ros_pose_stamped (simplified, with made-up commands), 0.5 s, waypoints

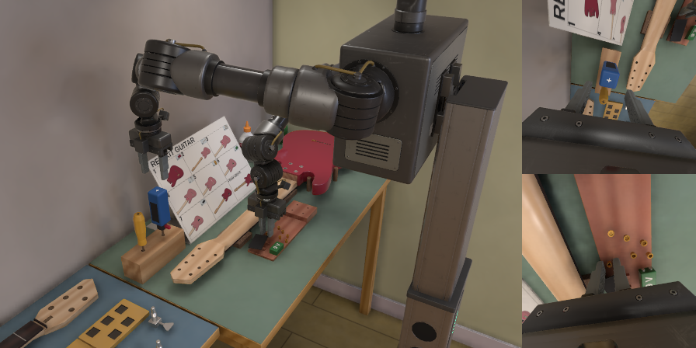R 409 -11 27, 0 1 -100, -100 1 0, 16. L 635 210 286, 0 0 -100, -100 2 0, 60. Base. Camera -228 1084 951, 45 -75 -49, -86 -51 -1
right_pose: {position: {x: 0.4089, y: -0.0105, z: 0.0265}, orientation: {x: -0.703, y: 0.711, z: 0.002, w: 0.003}}
right_gripper: {position: 0.0160}
left_pose: {position: {x: 0.6346, y: 0.2099, z: 0.2862}, orientation: {x: 0.700, y: -0.714, z: 0.002, w: 0.000}}
left_gripper: {position: 0.0597}
base: {forward: 0.0000, left: 0.0000, turn_left: 0.000}

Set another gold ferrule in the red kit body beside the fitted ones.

right_pose: {position: {x: 0.4085, y: -0.0108, z: 0.0267}, orientation: {x: -0.703, y: 0.711, z: 0.002, w: -0.001}}
right_gripper: {position: 0.0000}
left_pose: {position: {x: 0.6345, y: 0.2097, z: 0.2863}, orientation: {x: 0.702, y: -0.712, z: 0.000, w: 0.001}}
